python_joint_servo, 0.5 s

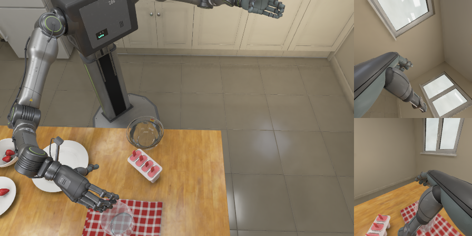R joints 40 53 71 82 -62 12, 797 -485 292, 24 63 -74, 97 -11 22, 114, tips 18 -27 139, 25 138 140, 5 139 140, -15 139 136, -33 136 113. L joints 27 63 111 22 -33 136, 734 455 523, 73 -67 17, -67 -74 -7, 114, tips 18 13 147, 25 -124 148, 5 -124 149, -15 -125 145, -33 -123 122. Torso joints 826. Camera 1194 -516 1138, -41 39 -82, 69 73 0
right.servo_j([0.702, 0.931, 1.238, 1.428, -1.088, 0.211])
right.gripper.move(0.114)
right.move_thumb(0.018, -0.027, 0.139)
right.move_index(0.025, 0.138, 0.140)
right.move_middle(0.005, 0.139, 0.140)
right.move_ring(-0.015, 0.139, 0.136)
right.move_little(-0.033, 0.136, 0.113)
left.servo_j([0.463, 1.094, 1.939, 0.390, -0.569, 2.372])
left.gripper.move(0.114)
left.move_thumb(0.018, 0.013, 0.147)
left.move_index(0.025, -0.124, 0.148)
left.move_middle(0.005, -0.124, 0.149)
left.move_ring(-0.015, -0.125, 0.145)
left.move_little(-0.033, -0.123, 0.122)
torso.move(0.826)

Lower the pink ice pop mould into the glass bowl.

right.servo_j([0.731, 0.857, 1.286, 1.385, -1.255, -0.121])
right.move_thumb(0.018, -0.027, 0.138)
right.move_index(0.025, 0.139, 0.139)
right.move_middle(0.005, 0.139, 0.141)
right.move_ring(-0.015, 0.140, 0.136)
right.move_little(-0.033, 0.137, 0.112)
left.servo_j([0.463, 1.095, 1.939, 0.390, -0.569, 2.372])
